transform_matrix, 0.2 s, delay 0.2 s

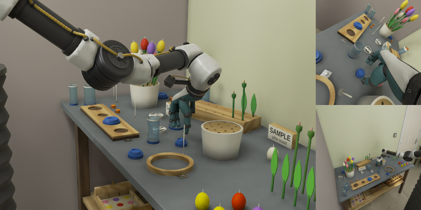R 488 -483 62, 0 1 -100, 72 70 1, 50, tips 15 14 125, 23 79 125, 6 79 126, -10 40 66, -21 39 59. Base. Camera -781 -861 523, 90 32 -29, 34 -94 1
matrix: -0.699 0.715 0.000 0.488 0.715 0.699 0.008 -0.483 0.006 0.006 -1.000 0.062; gripper: 0.050; thumb: 0.015 0.014 0.125; index: 0.023 0.079 0.125; middle: 0.006 0.079 0.126; ring: -0.010 0.040 0.066; little: -0.021 0.039 0.059
base: 0.000 0.000 0.000

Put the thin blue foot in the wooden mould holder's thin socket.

matrix: -0.705 0.709 0.002 0.486 0.709 0.705 -0.001 -0.485 -0.002 0.001 -1.000 0.049; thumb: 0.015 0.014 0.124; middle: 0.007 0.080 0.125; ring: -0.010 0.040 0.067
